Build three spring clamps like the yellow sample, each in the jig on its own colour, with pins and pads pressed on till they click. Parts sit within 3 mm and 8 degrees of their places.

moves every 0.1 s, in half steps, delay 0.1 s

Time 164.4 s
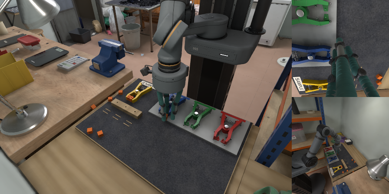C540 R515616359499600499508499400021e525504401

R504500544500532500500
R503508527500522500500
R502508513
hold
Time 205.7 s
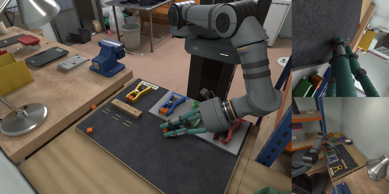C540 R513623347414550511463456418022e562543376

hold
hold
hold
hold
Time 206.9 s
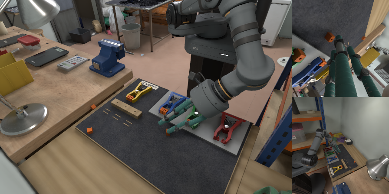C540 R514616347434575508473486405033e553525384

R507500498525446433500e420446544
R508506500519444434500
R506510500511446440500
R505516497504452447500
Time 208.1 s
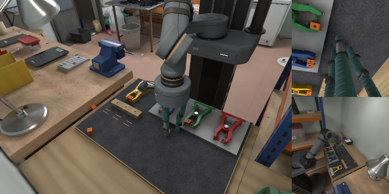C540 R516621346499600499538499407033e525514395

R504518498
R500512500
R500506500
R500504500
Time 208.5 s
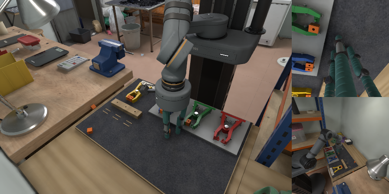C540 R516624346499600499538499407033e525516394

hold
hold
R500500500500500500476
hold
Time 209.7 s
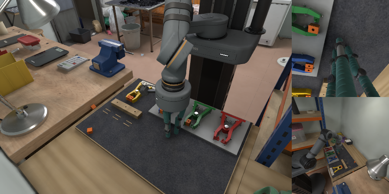C540 R516624346499600499538499407021e525516394

R500488500
R501474501500502500500
R513466504500514500500
R527466506501526499500
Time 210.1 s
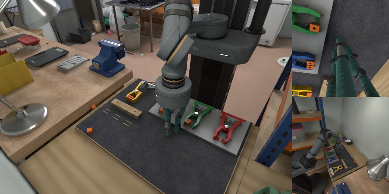C540 R516620346499600499536499407021e525514395

R547470510501536501500
R565476515501542501500e535486521
R572486516500544500500e536490516
R569494516500544497500
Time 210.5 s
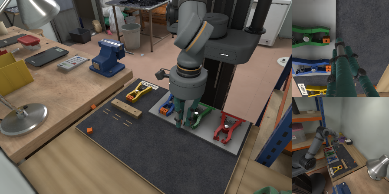C540 R528614349498600499508499400021e531510399

R551508508501534499500
R529516504500520500500
R513514504500510500500
hold
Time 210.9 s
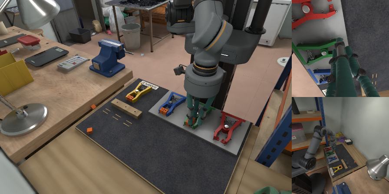C540 R538616351499600499487499401021e537509399

hold
hold
hold
R497504500
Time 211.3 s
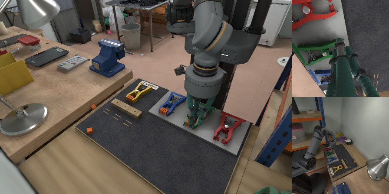C540 R538616351499600499486499401021e537509399

R497506500500498500500
R499508501
R500508500
R500510500
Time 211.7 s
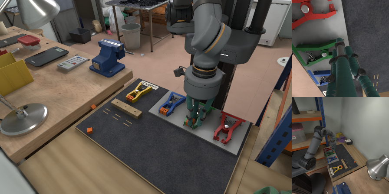C540 R537618351499600499487499401021e537510399

R501510499
R500500500
hold
hold
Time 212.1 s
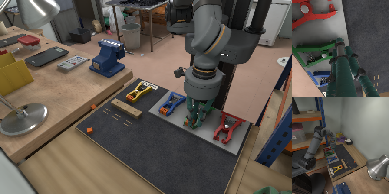C540 R537618351499600499487499401021e537510399

hold
hold
hold
R501494499
R501490499
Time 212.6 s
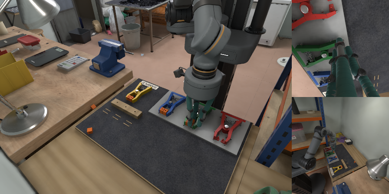C540 R537618351499600499487499401021e537510399

R500492500
hold
hold
hold
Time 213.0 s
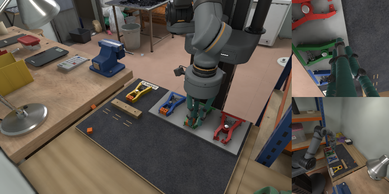C540 R537617351499600499487499401021e537509399

R501502501
R503504500499502501500
R501504499
R500504500
R500506500
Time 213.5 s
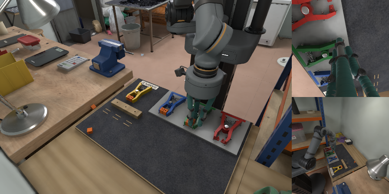C540 R538618351498600499486499401021e537510399

R500508500
R500510500
R500510500
R500510500
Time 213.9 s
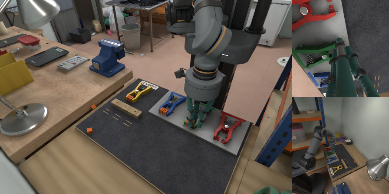C540 R538620351498600499486499401021e537511398

R500508500
hold
hold
hold
R500506500
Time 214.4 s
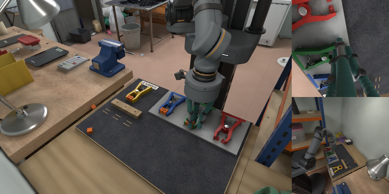C540 R538621351498600499486498401021e537511398

R500512500
R500512500
R500518500
R500522500
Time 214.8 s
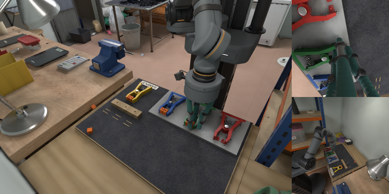C540 R538621351498600498486498401021e537512397

R500528500
hold
hold
R500530500
R500532500
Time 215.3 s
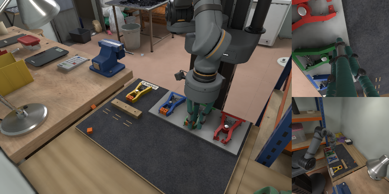C540 R538622351498600498486498401021e537512397

hold
hold
R500516500
R500504500
R500500500
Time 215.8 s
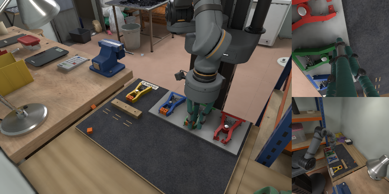C540 R538622351498600498486498401021e537512397

hold
hold
R500488500
R500476500
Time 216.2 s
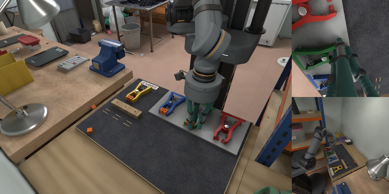C540 R538621351498600499486499401021e537511398

R500468500
R500468500500504500500
R499476499500526508500
R496486496501550517500
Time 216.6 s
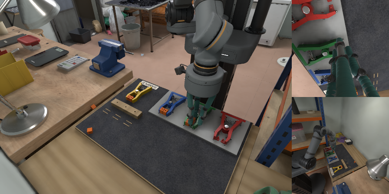C540 R537615351498600499482498402021e538507400

R494492492497568524500
R491496489493578529500e530516487
R485496487487584529500
R482498487482588532500
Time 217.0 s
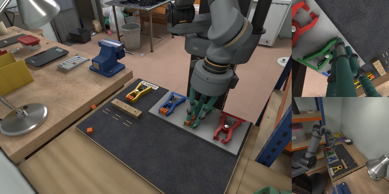C540 R536613349483598501442491419021e542509398

R482500484476586532500
R481502483472586534500
R479504484468584533500
R479506484464580535500
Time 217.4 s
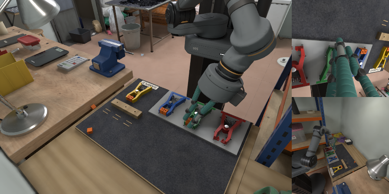C540 R532612346461592504411464474021e549514392

R479508484460578536500
R482512484455576535500
R481514486450572535500
R481516486447568536500
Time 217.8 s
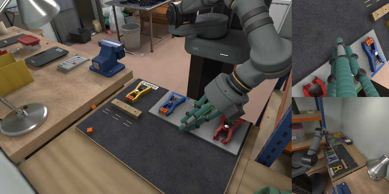C540 R528614343442581508427444539021e555524385

R482520487447562536500
R487524488451552531500
R493530493464534522500
R494534497481518512500
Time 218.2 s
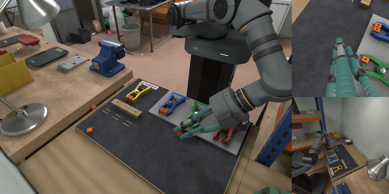C540 R524619339426567510473458587021e562539378

R497524500492506506500
hold
R503500497500500500500
hold
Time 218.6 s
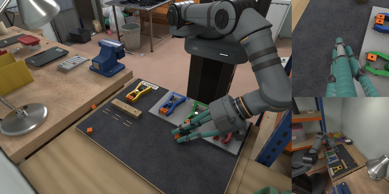C540 R523622340424565510479461590021e562541377

hold
hold
hold
R488500505
R471500512
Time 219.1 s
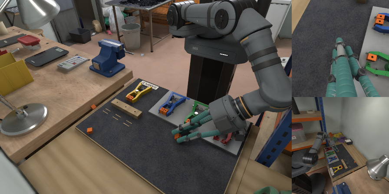C540 R523622340424564510479461590021e562542377

R460500518
R463500518
R475504513
R488508505
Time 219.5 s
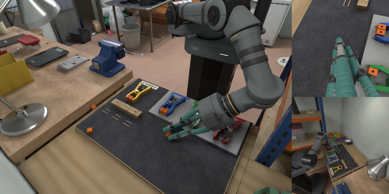C540 R515622343424565510479461590021e557540380

R496506502
hold
hold
R500500500500500500510
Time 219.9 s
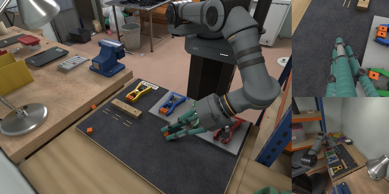C540 R514623344424565510479461590021e556540381

R500500500500500500509
hold
hold
hold
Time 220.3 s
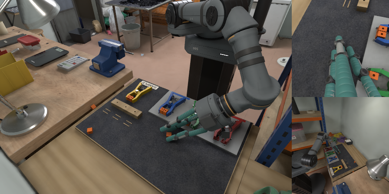C540 R514623344424565510479461590030e556540381

hold
R500486500
R500472500
R500464500
R500462500503498497500
